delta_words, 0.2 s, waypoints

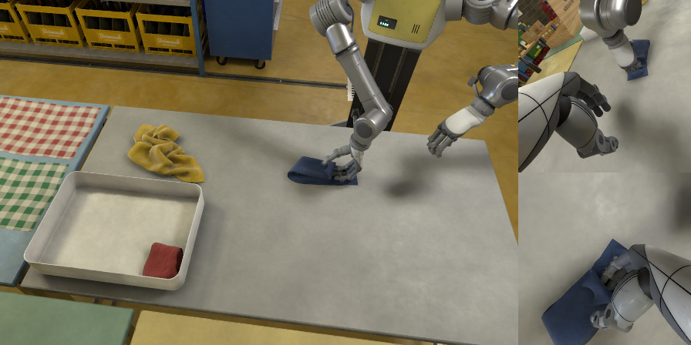R 253 1026 834, -74 67 3, 67 74 -5, 46, tips 13 17 134, 24 81 135, 6 78 134, -11 83 131. L 569 889 812, 0 100 1, 90 0 44, 44, tips 14 -21 134, 25 -81 135, 7 -81 135, -11 -82 131. Base. Camera 1065, 1 79 62, 100 -1 0

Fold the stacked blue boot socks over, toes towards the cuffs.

R down 4 tipaway 0 open 9t500501500i501506500m500513501r500502500 L left 1 near 1 ccw 1 open 1t499501499i500500500m500500500 B500500500
